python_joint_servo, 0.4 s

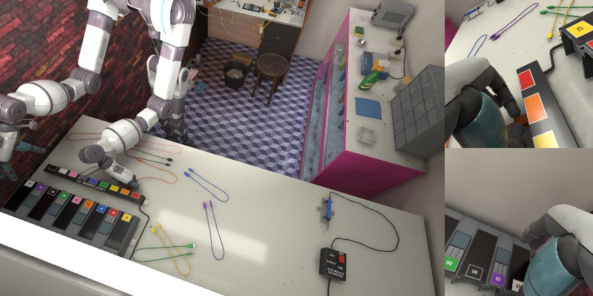R joints 56 -5 -17 77 -1 -90 17, 859 -9 246, 0 0 -100, 100 0 0, 119, tips 21 -14 152, 30 130 154, 6 130 155. L joints 36 -1 -4 79 -43 -111 97, 705 309 15, 9 10 -99, 27 -96 -7, 1, tips 23 -43 133, 27 -74 136, 9 -56 78. Torso joints 567. Base. Camera 853 858 1102, -46 -20 -86, -47 88 5
right.servo_j([0.980, -0.084, -0.289, 1.348, -0.019, -1.572, 0.300])
right.gripper.move(0.119)
right.move_thumb(0.021, -0.014, 0.152)
right.move_index(0.030, 0.130, 0.154)
right.move_middle(0.006, 0.130, 0.155)
left.servo_j([0.628, -0.016, -0.068, 1.372, -0.747, -1.939, 1.685])
left.gripper.move(0.001)
left.move_thumb(0.023, -0.043, 0.133)
left.move_index(0.027, -0.074, 0.136)
left.move_middle(0.009, -0.056, 0.078)
torso.move(0.567)
base.move(0.000, 0.000, 0.000)

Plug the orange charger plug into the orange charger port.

right.servo_j([0.981, -0.084, -0.289, 1.340, -0.019, -1.567, 0.300])
left.servo_j([0.650, -0.020, -0.084, 1.319, -0.782, -1.943, 1.722])
left.gripper.move(0.000)
left.move_thumb(0.028, -0.065, 0.121)
left.move_index(0.032, -0.051, 0.121)
